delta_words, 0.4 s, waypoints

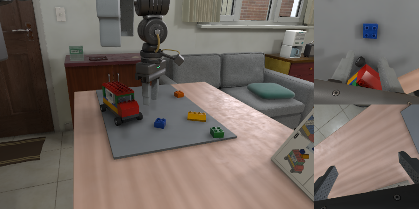R -47 22 302, 0 100 0, 2 0 100, 110. L -15 256 671, -1 100 0, -45 0 -89, 44. Base. Camera 1184, 1 38 92, 100 -2 0

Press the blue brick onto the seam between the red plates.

R left 1 L right 34 down 37 near 16 ccw 10 tipright 1 B500500500
